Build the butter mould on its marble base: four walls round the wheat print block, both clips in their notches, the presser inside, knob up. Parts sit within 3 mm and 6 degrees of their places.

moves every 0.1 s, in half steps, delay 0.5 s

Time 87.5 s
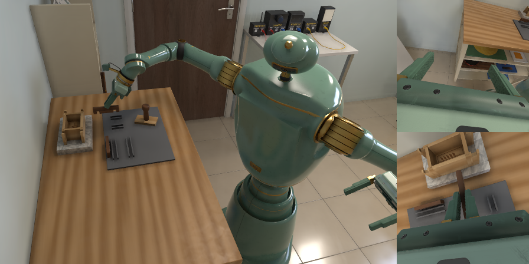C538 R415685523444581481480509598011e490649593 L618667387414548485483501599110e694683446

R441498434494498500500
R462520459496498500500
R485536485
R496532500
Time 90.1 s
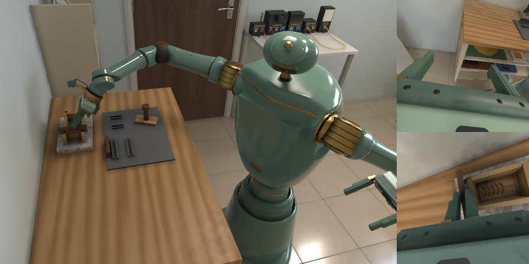C538 R391690495444577471476518595011e471640563 L618666387414548485483501599110e694683446

hold
R500502502
R500506500
R500508500
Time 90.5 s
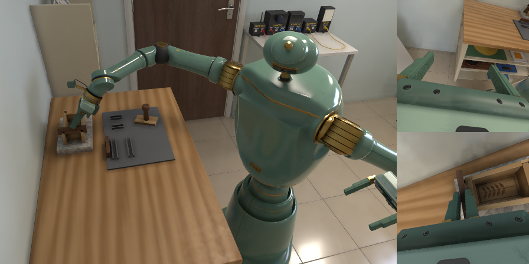C538 R390690495444578471476518595011e471640562 L618667387414548485483501599110e694683446

R500506500
R500504504
R500504506502500500500
R500506504512500504500
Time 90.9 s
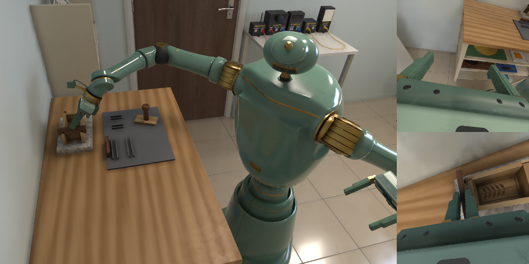C538 R390691495444578471476518595011e471641562 L618667387414548485483501599110e694683446

R500508500522500505500
R500506498524500507500
R502504498518500505500
R502502498510500504500
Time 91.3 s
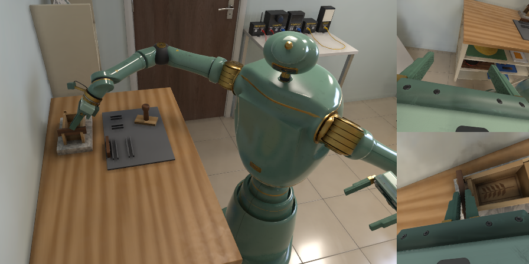C538 R390692495444577471476518595011e471641562 L618667387414548485483501599110e694683446

R500502500
R500504500
hold
hold
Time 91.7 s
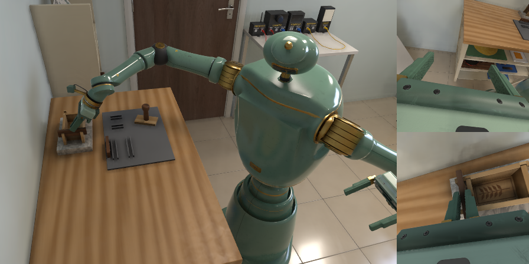C538 R390693494441579482475503597011e470640559 L618667387414548485483501599110e694683446

R500502500500500498517
hold
hold
hold
hold
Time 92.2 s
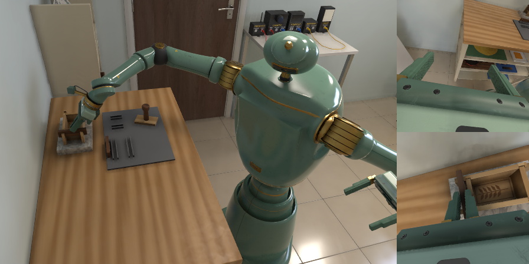C538 R390693494440578484475500597011e470639557 L618667387414548485483501599110e694683446

hold
hold
R502472502e504482504
R504448502500496502500
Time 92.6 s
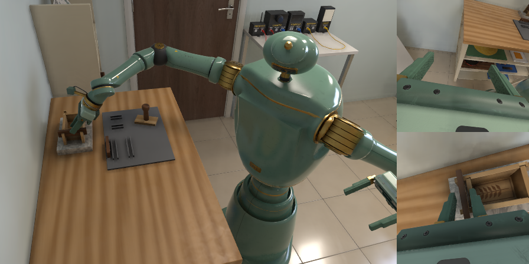C538 R390694494441579484475500597028e470639557 L618667387414548485483501599110e694683446

R512448500500482502500
R520468499500470500503
R522484499498464500500
R524498499498462502500
R526504499500460502500
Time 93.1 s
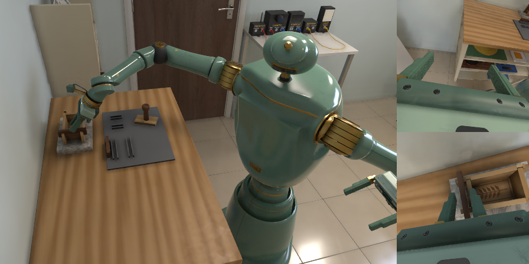C538 R390690494440579484475501597028e470638557 L617667387414548485483501599110e694683446

R526504499500460500500
R526504499498460500500
R528504499498462500503
R528504499498462500500
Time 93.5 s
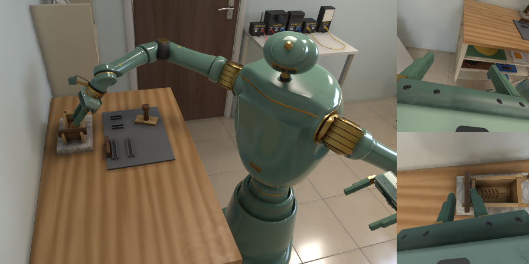C538 R394684494445578471454501589031e472637563 L618667387414548485483501599110e694683446

R528504499498460500500
R528504501498460500500
R528504501498462500500
R528504501498462500500
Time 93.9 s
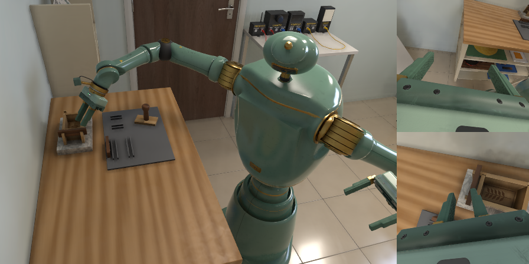C538 R400685494455577456430500572031e474640570 L618667387414548485483501599110e694683446

R528504501498460500503
R528504503498460500500
R528504503498462500500
R530504503498462500500
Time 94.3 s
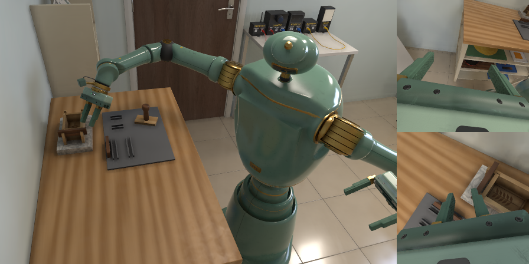C538 R406686494469576444413501549034e476642573 L618667387414548485483501599110e694683446

R530504503498460500500
R530502503498460500500e493492486
R530504503498462500503
R528516505498464500500
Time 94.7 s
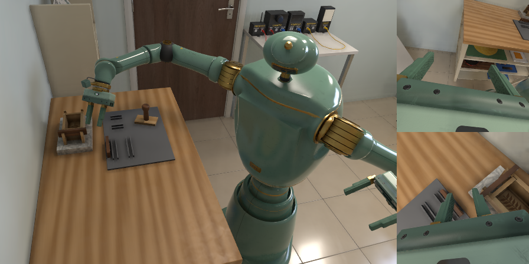C538 R412687494486576436403501522037e476644574 L618666387414548485483501599110e694683446

R524530505500466500500
R514542501500478500500
R506546502
R504536502
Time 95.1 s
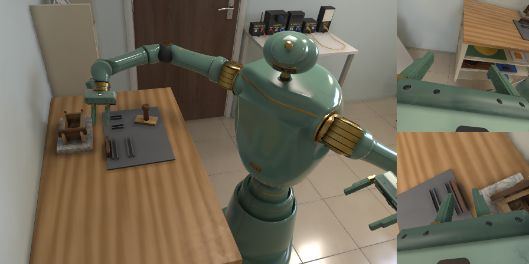C538 R418688495504575433400500494038e475644572 L618666387414548485483501599110e694683446

R500520500500500500500
R500508500
hold
hold
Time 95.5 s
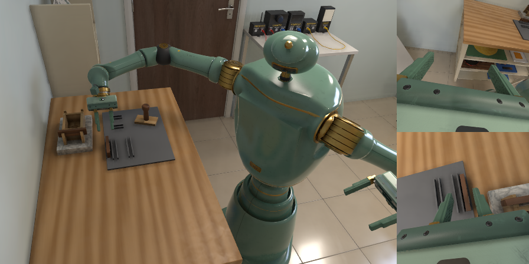C538 R422695495517574435403500474040e473645569 L618667387414548485483501599110e694683446

hold
R502514490
R503528480
R503532480
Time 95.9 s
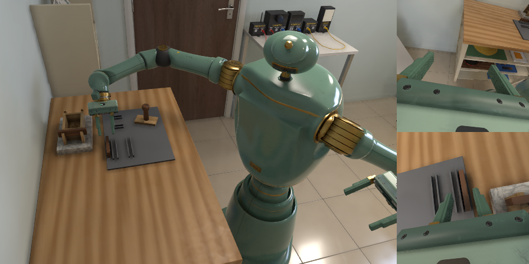C538 R422699495518574435403500474040e473647568 L618667387414548485483501599110e694683446

R503524486
R502516490
R502510494
hold
hold
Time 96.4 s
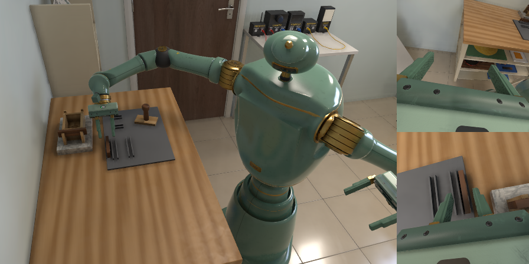C538 R422702493518574435403500474040e473648567 L618667387414548485483501599110e694683446

R500498500
R500498500500500502460
hold
hold
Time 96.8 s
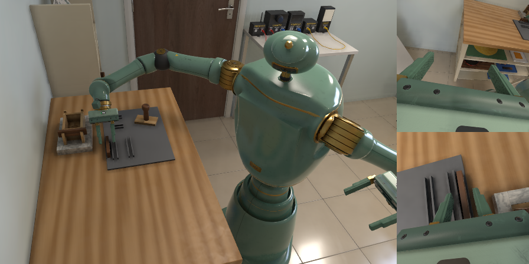C538 R423706491517574435403500474040e472649565 L618667387414548485483501599110e694683446

hold
hold
hold
R500484500
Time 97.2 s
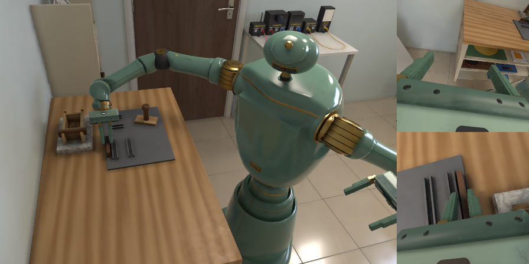C538 R423706491517574435403500474011e472649566 L618667387414548485483501599110e694683446

R500470500
R502468500
R502472500
R500482502
R500488500
hold
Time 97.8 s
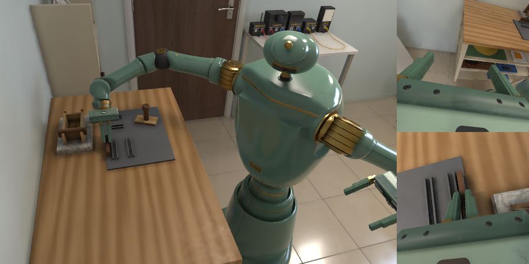C538 R423704491517574435403499474011e472649566 L618667387414548485483501599110e694683446

hold
hold
R500474502
R498446504500504500500
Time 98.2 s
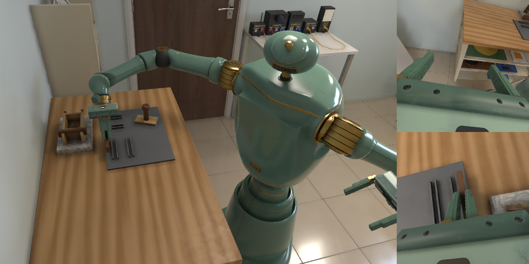C538 R423699491517574435403499474011e472647567 L618667387414548485483501599110e694683446

R490430510502512498500
R481430517502522496500
R471452523502530496500
R467476525500534496500
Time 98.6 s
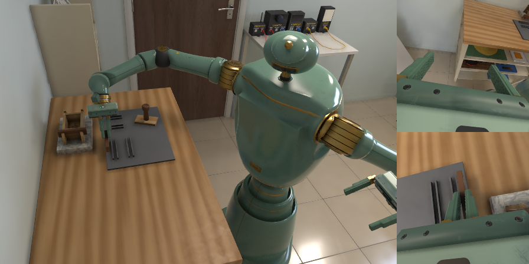C538 R423698491517574435403500474011e472647567 L618667387414548485483501599110e694683446

R465488527500538498500
R463490529502538498500
R465490529502538496500
R465490529500538496500
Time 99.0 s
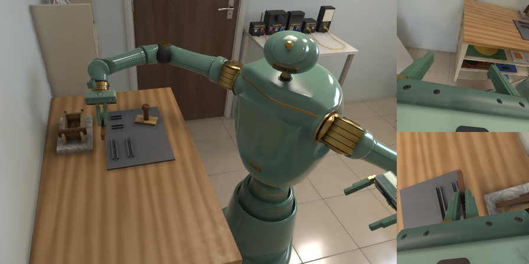C538 R420684493511575434401502486011e474643569 L618667387414548485483501599110e694683446

R465490529500536496500e509494516
R465490529500536496500e508492512
R463490529500538498500
R465490531500538498500
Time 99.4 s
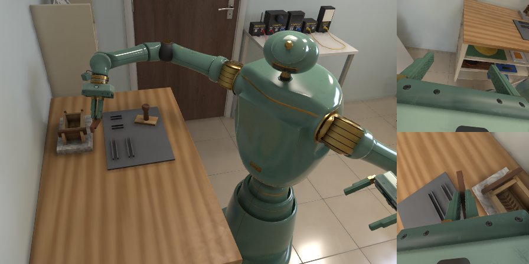C538 R412682499494575434401504513011e476643574 L618666387414548485483501599110e694683446

R465490533498538496500
R465490531498536496500
R465490531498536496500
R467490531498538498500
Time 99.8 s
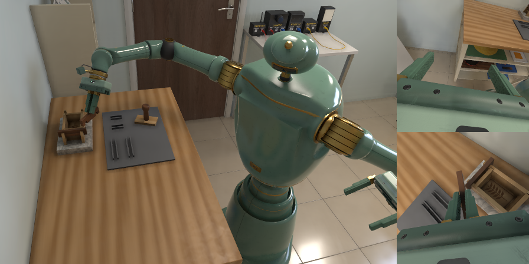C538 R404680505479575438409508540011e478642577 L618666387414548485483501599110e694683446

R467490531498538498500
R467490531498536498500
R465490533498538498500
R467490533498538498500
